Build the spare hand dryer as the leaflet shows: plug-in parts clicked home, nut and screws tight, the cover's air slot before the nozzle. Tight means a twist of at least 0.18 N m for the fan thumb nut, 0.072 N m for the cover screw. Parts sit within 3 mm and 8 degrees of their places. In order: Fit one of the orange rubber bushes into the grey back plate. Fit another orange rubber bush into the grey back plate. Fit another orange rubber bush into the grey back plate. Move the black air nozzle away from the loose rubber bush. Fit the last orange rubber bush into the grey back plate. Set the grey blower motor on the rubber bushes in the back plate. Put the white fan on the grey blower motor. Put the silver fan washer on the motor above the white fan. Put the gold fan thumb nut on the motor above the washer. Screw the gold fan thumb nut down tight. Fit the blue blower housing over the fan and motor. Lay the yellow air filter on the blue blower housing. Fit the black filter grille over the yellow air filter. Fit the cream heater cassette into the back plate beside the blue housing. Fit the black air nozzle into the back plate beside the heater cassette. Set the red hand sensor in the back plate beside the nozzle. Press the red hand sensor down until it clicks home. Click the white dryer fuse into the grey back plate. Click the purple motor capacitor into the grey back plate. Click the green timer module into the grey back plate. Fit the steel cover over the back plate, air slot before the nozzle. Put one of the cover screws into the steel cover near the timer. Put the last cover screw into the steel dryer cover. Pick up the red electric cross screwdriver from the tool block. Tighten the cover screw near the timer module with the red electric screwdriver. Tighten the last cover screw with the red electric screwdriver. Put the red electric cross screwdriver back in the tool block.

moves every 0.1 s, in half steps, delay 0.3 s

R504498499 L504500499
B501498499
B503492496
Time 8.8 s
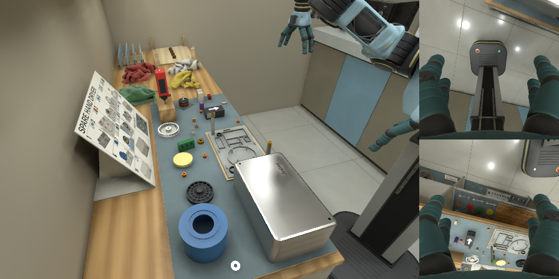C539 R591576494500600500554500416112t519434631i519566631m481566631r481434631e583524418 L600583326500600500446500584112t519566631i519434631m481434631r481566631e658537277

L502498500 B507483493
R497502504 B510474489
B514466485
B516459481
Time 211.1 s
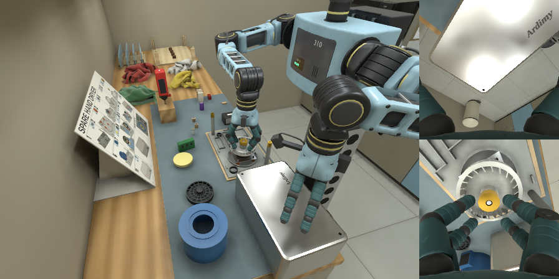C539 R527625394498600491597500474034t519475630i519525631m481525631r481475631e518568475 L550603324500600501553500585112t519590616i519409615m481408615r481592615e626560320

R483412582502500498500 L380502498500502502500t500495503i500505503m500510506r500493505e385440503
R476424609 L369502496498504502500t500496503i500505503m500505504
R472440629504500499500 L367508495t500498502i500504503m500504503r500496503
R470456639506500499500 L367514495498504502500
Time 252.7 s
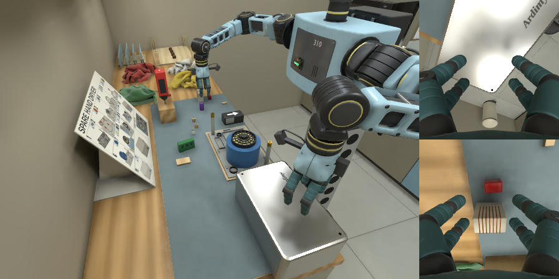C539 R491634514501600500521500402060t519462631i519538631m481538631r481462631e549565562 L550603323500600500571500571058t518537631i519463631m481463631r481537631e626560320

Rt500515498i500477496m500477496r500523496
Rt500505500i500495500m500495500r500505500
Rt500504501i500497501m500502501r500499501
Rt500507499i500489498m500484497r500516497
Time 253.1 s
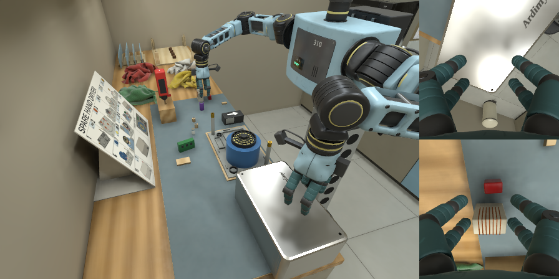C539 R491635514501600500521500402052t519466631i519535631m481534631r481466631e549566562 L550603323500600500571500571058t518537631i519463631m481463631r481537631e626560320

Rt500519494i500471489m500466488r500533488
Rt500522491i500467484m500461483r500539483
Rt500492502i500512503m500496500r500503500
Rt500484506
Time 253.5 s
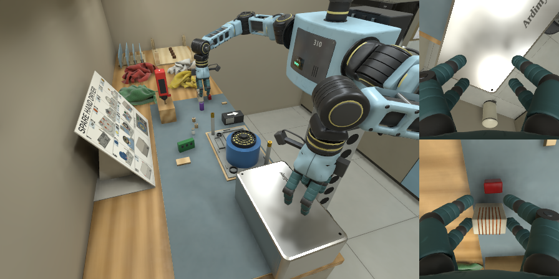C539 R491634514501600500521500402027t519477630i519520630m481530631r481471631e549566562 L550603323500600500571500571058t518537631i519463631m481463631r481537631e626560320

Rr500504500
Rm500494500
Rt500499500m500493499r500506499
Rm500492499r500507499
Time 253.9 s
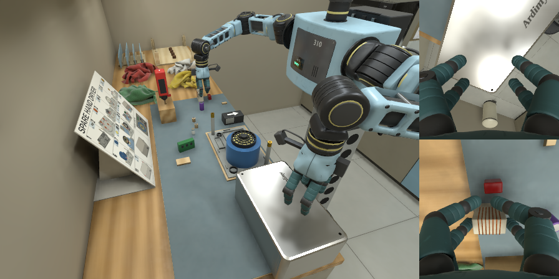C539 R491634514501600500521500402021t519478630i519515628m481530631r481470631e549566562 L550603323500600500571500571058t518537631i519463631m481463631r481537631e626560320

Rm500492499r500508499
R504488499502498500500m500491498
R505466495502496502500m500490498r500509499
R511440476500486502500
R520422449500472502500m500489498r500511498
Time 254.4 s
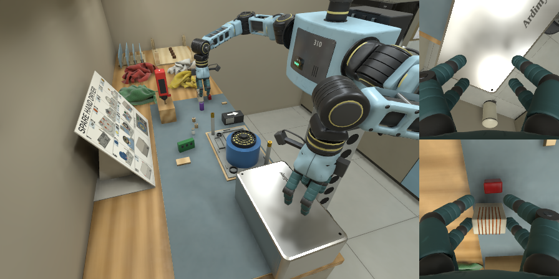C539 R491634514501600500521500402036t519474631i519526631m481530632r481470632e549566562 L550603323500600500571500571058t518537631i519463631m481463631r481537631e626560320

R531420418500458502500
R537428397501446504500m500488498r500512498e456494475
R540442383501440504500
R543452376499434504500m500487497r500513497
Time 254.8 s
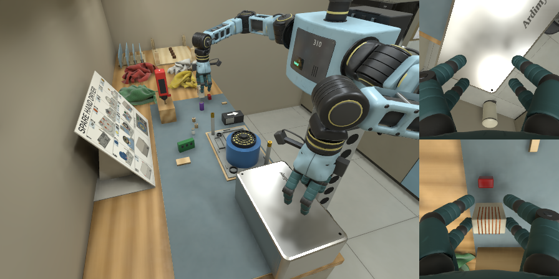C539 R493625510499600500530500404036t519474631i519526631m481530632r481470632e549565562 L550603323500600500571500571058t518537631i519463631m481463631r481537631e626560320

R546462374499432504500r500514497
R548470373497432504500m500486497
R549476371497432504500r500515496
R549482371497432504500
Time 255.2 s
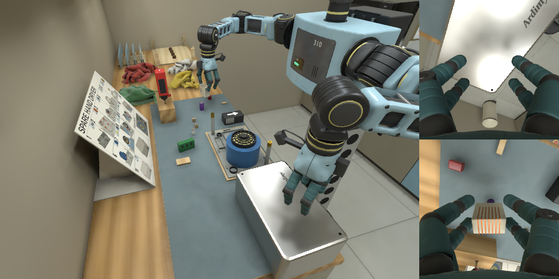C539 R499616491497600500559502420036t519474631i519526631m481529632r481470632e541564557 L550603323500600500571500571058t518537631i519463631m481463631r481537631e626561320

R547488368497430504500m500485496r500516496e428502407
R547494370495430503500m500484496r500516496e435500402
R547500370495430503500r500517496
R549506371493430503500m500483495
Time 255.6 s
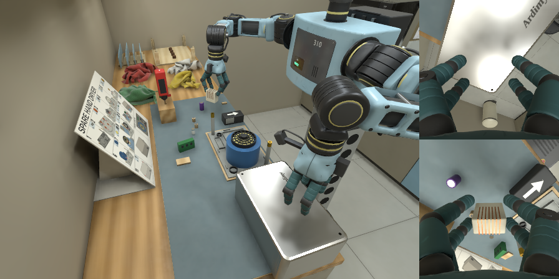C539 R506612470495600498585503448036t519474631i519526631m481529632r481470632e529565546 L550603323500600500571500571058t518537631i519463631m481463631r481537631e626561320

R549516371493432503500r500518495
R546526372493432503500m500482495
R542544384493438503500r500519495
R537562401494446501500m500481495
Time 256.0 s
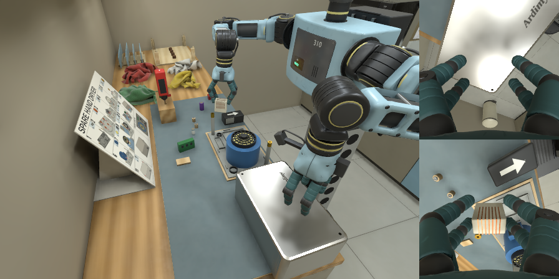C539 R513612448495600495599504484036t519474631i519526631m481529631r481470632e519566529 L550603323500600500571500571058t518537631i519463631m481463631r481537631e626561320

R528574428494460501500r500520494
R516572460m500480495
R507558485r500521494
R502534498m500479494
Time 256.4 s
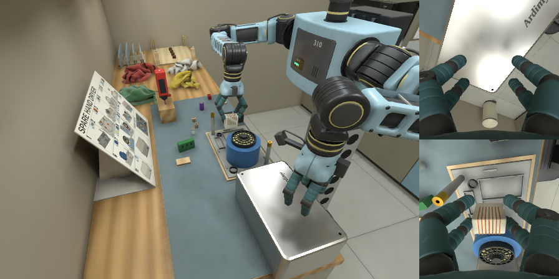C539 R520621428497600491598505521036t519474631i519526631m481529631r481471631e514571509 L550604323500600500571500571058t518537631i519463631m481463631r481537631e626561320

Rr500522494
Rm500478494
Rr500522493
Rm500477494r500523493
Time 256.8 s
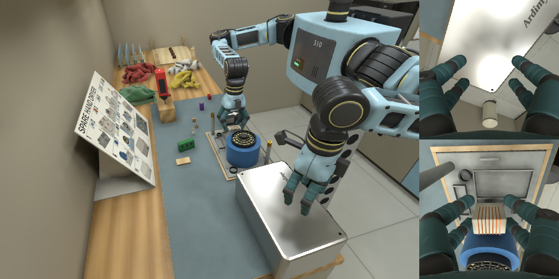C539 R520629425497599490597505525036t519474631i519526631m481529631r481471631e514574507 L550603323500600500571500571058t518537631i519463631m481463631r481537631e626561320

Rm500477493
Rm500476493r500524493
R501498504
Rm500475493
Rr500525492
Rm500474492
Rr500526492
hold
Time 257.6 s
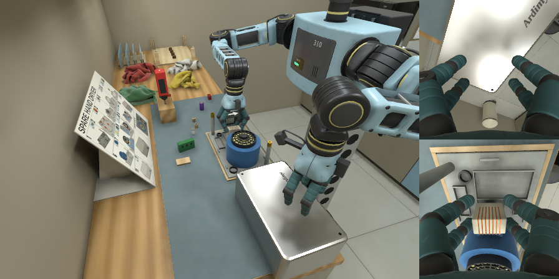C539 R520629426497599489597506525036t519474631i519526631m481529631r481471631e514574508 L550603323500600500571500571058t518537631i519463631m481463631r481537631e626561320

Rm500473491r500527491
hold
R502502502498498500500m500472491
R502506502r500528491
R504508503m500471491
R503510505498498502500r500529490
Rm500471490
R503506507m500470490
R503504505504500499500r500530490
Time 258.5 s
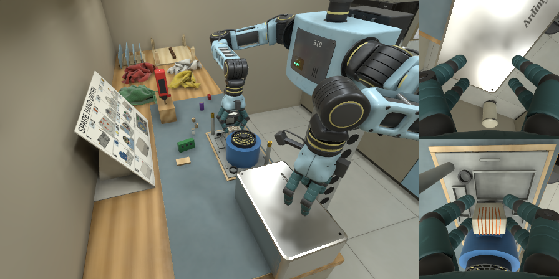C539 R520630425497599488597506525036t519474631i519526631m481529631r481471631e514575508 L550603323500600500571500571058t518537631i519463631m481463631r481537631e626561320

R502504502509500498500
R500504498513500496500m500469489r500531489
R499504494515500497500
R499506494515500497500m500468489
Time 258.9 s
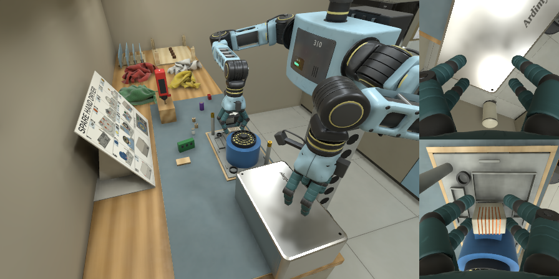C539 R521631426497599488596506526036t519474631i519526631m481529631r481471631e514575509 L550603323500600500571500571058t518537631i519463631m481463631r481537631e626561320

R499504494513500496500r500532488
Rm500468488
Rm500467488
Rr500533488
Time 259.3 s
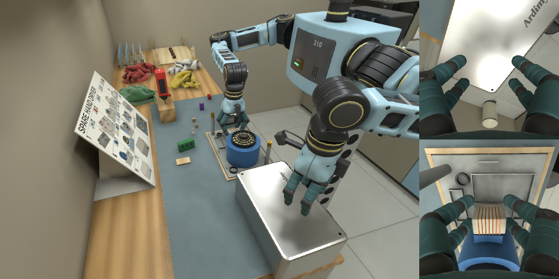C539 R520632425499600497596502526036t519474631i519526631m481529631r481471631e514575502 L550603323500600500571500571058t518537631i519463631m481463631r481537631e626561320

hold
Rm500466487r500534487
R502500502
hold
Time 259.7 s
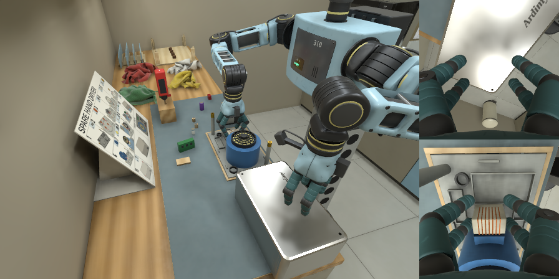C539 R520632425500600500596500526036t519474631i519526631m481529631r481471631e514575501 L550603323500600500571500571058t518537631i519463631m481463631r481537631e626561320

Rm500465487r500535487
R502500502m500465486
Rr500536486
Rm500464486
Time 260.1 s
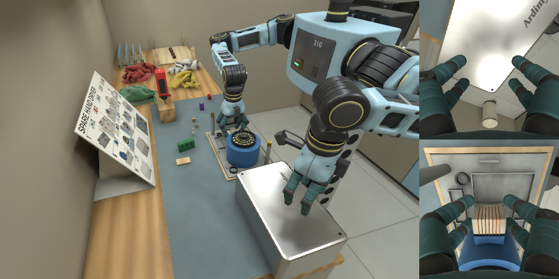C539 R520632425500600499596500526036t519474631i519526631m481529631r481471631e514575501 L550603323500600500571500571058t518537631i519463631m481463631r481537631e626561320

hold
Rm500464485r500537485
Rm500463485
hold
Rt500489500i500511500m500473490r500528490
Rm500474490r500527490
Rm500475491r500525491
Rm500477491r500524491
Rm500478492r500522492
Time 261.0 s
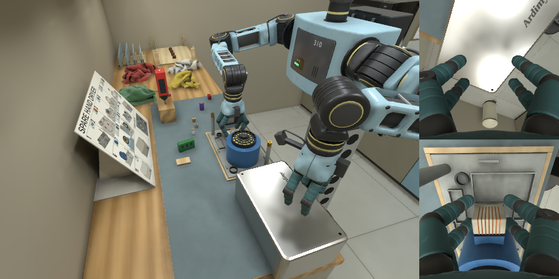C539 R520633425500600499596500526046t519468631i519531631m481529631r481471631e514575501 L550603323500600500571500571058t518537631i519463631m481463631r481537631e626561320

Rm500479493r500521493
Rm500481494r500520494
Rm500482494r500518494
Rm500483495r500517495
